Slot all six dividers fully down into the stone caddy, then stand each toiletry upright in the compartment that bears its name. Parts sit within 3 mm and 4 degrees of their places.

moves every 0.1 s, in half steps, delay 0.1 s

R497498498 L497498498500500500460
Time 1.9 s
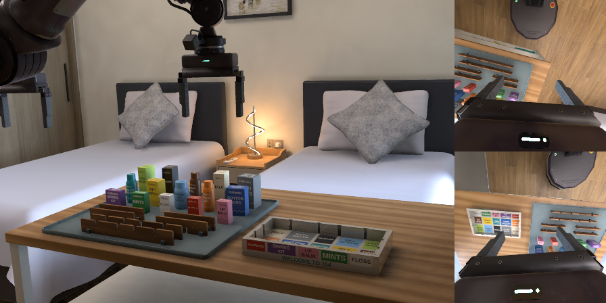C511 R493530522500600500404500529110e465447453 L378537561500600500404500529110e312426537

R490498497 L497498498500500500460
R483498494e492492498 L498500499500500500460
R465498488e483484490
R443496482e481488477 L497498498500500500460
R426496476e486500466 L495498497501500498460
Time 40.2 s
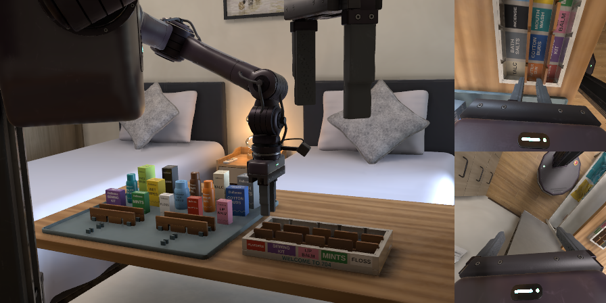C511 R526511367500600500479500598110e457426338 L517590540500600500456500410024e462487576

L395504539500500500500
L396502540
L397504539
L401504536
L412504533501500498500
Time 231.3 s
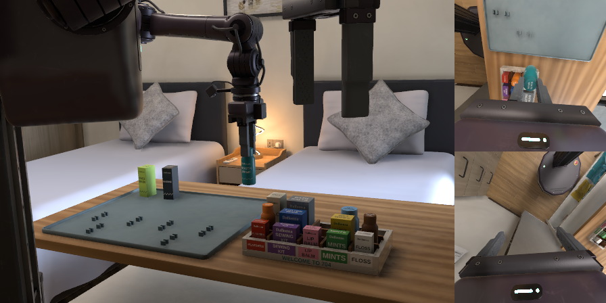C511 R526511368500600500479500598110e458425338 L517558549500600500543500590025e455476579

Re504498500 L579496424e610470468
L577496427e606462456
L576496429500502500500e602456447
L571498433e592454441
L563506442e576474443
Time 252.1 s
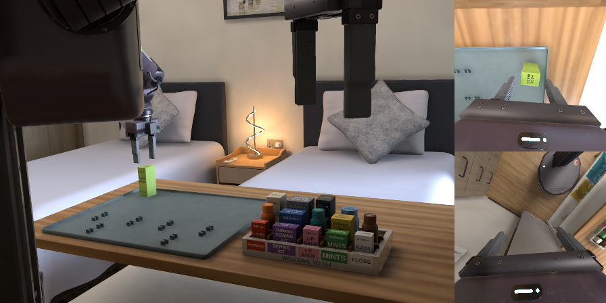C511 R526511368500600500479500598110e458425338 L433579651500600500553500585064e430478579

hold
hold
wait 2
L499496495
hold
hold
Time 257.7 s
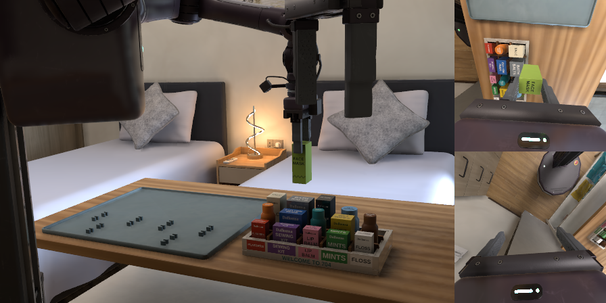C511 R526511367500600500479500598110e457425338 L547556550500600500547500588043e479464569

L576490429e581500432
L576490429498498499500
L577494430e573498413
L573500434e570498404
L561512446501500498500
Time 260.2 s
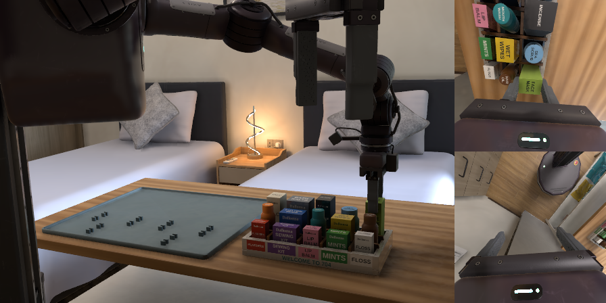C511 R526511367500600500479500598110e457425338 L580585520500600500544500590043e511484528

L497506501
hold
hold
L495500501
hold
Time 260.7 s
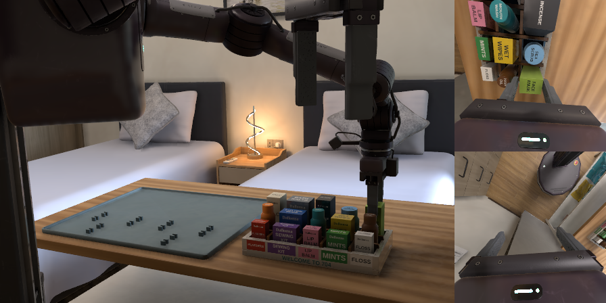C511 R526511367500600500479500598110e457425338 L580586520500600500544500590050e512485527

hold
hold
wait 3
L492498505
hold
hold
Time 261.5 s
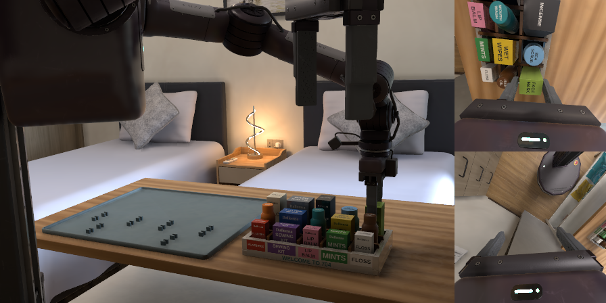C511 R526511367500600500479500598110e457425338 L580587521500600500544500590050e511485527

hold
L495484501
L495468501
L493456503e496470514
L485454505500500500540e494462522
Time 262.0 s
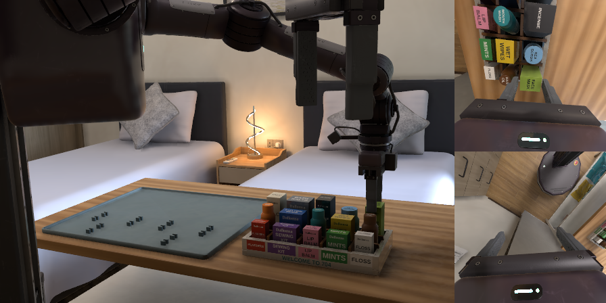C511 R526511367500600500479500598110e457425338 L579581521500600500544500590050e511480531

L458460507500500500540
L430468511500500500540
L409474515500500500540
L398476518500500500540
L392478517499500502540
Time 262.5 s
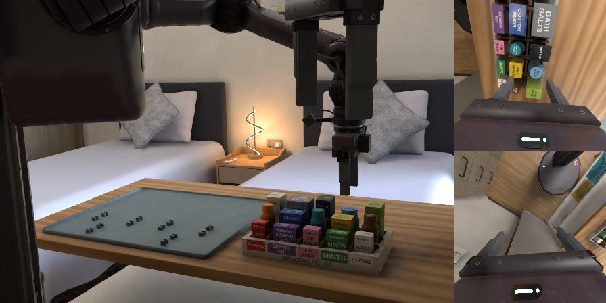C511 R526511367500600500479500598110e457425338 L561572524501600501543499590083e499471552

L393480515497500501527e434480567
L396480514
L393480515
L393480515
L395480516
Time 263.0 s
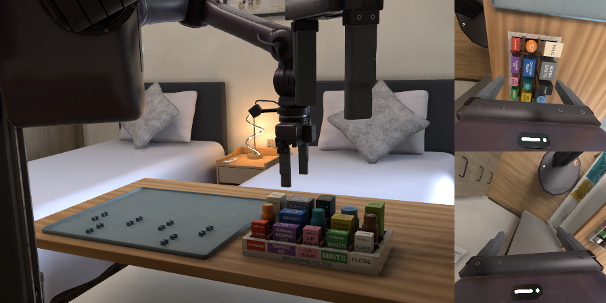C511 R526511367500600500479500598110e457425338 L532567528501600500543499590110e477468570

L395480516e419494538
L396480517
L407482514
L421488511
L439496508
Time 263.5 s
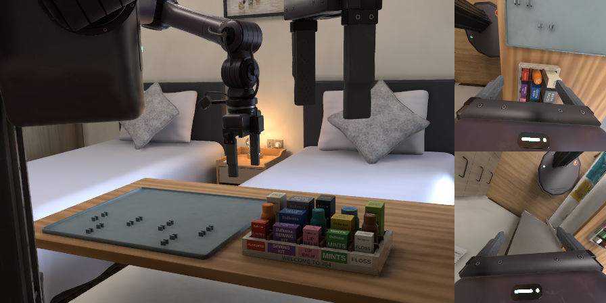C511 R526511367500600500479500598110e457425338 L506562532501600500543500590110e453469579

L459504506
L479504504
hold
L498500499
hold
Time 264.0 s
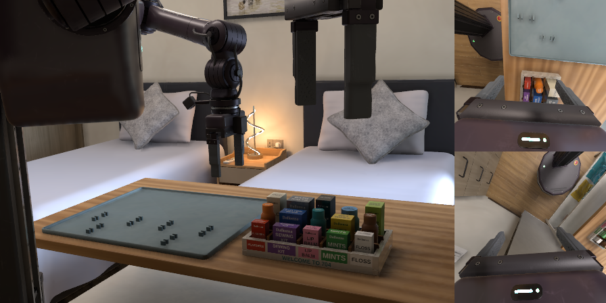C511 R526511367500600500479500598110e458425338 L500562533501600500544500590110e448470580

hold
hold
hold
L501500498
hold
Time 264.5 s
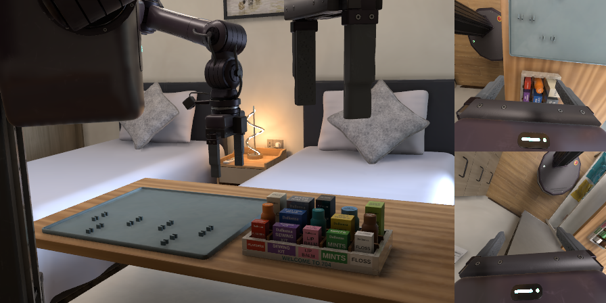C511 R526511367500600500479500598110e457425338 L500563533501600500544500590110e448470580

hold
L497498501
hold
hold
hold
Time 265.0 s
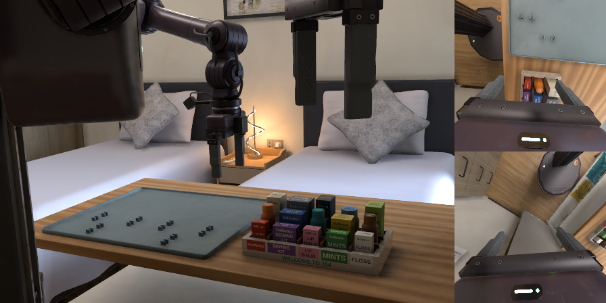C511 R526511367500600500479500598110e457425338 L501563533501600500543500590110e449470580

hold
hold
hold
hold
hold
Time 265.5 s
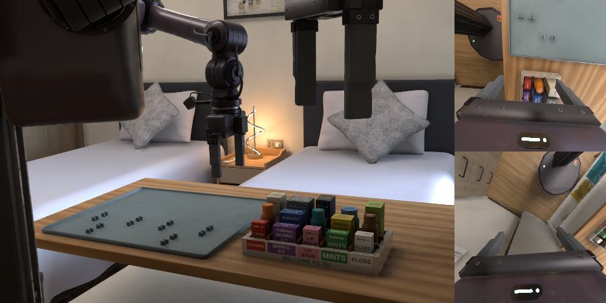C511 R526511367500600500479500598110e457425338 L501563533501600500543500590110e449470580

hold
hold
hold
hold
hold
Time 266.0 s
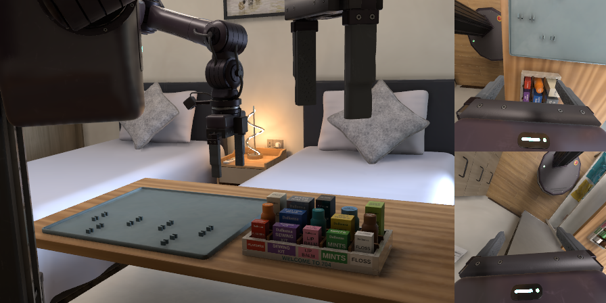C511 R526511367500600500479500598110e457425338 L501563533501600500543500590110e449470580

done
